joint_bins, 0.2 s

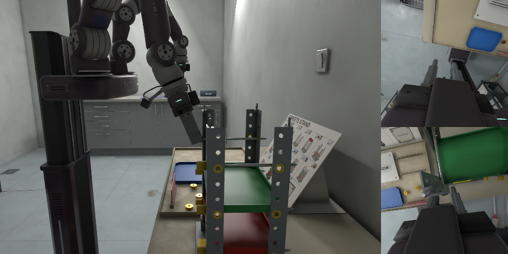R joints 39 34 19 116 -62 -15 24, 394 -391 284, 37 -1 -93, 0 -100 1, 31. L joints 28 6 28 114 0 32 -27, 330 330 387, 0 0 -100, 1 -100 0, 34. Torso joints 929. Base. Camera 386 -1042 444, -1 98 -20, 100 0 -1

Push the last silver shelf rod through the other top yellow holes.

128 128 128 128 128 128 128 85 128 128 128 128 128 128 128 93 128 128 128 128
